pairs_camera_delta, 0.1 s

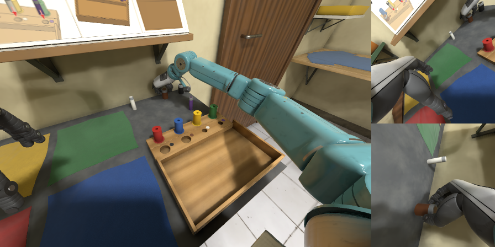R -109 -163 649, -4 23 97, -100 5 -5, 26, tips 15 25 125, 22 65 126, 4 66 125. L -239 60 189, 0 74 67, 53 57 -63, 96, tips 15 12 123, 21 -106 124, 4 -106 125. Base. Head -32 42. Camera 358, 0 -74 -67

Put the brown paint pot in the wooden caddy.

R: position x=+8 y=+21 z=-27 rotation rx=+0.0 ry=-2.0 rz=-1.9 grip=-15 thumb thumb_x=+1 thumb_y=+14 thumb_z=-3 index index_x=-1 index_y=-9 index_z=-2 middle middle_x=+0 middle_y=-4 middle_z=-1 | L: position x=+0 y=+0 z=+0 | base forward=+0 left=+0 turn_left=+0.0 | head pan=-0.1 tilt=-0.1
